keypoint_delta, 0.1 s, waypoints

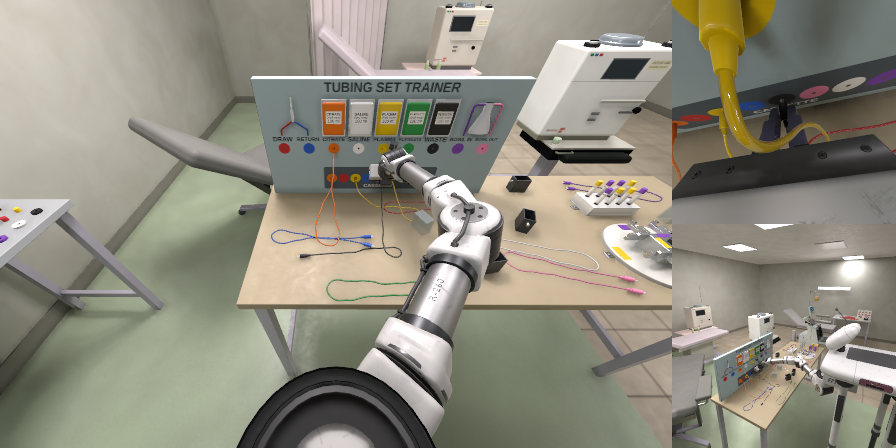R 169 537 776, 0 74 67, 100 1 0, 11. Base. Head 0 45. Camera 625, 0 71 71, 100 0 0

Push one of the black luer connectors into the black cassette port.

R500502508511498502489498502 B500500500 E501500
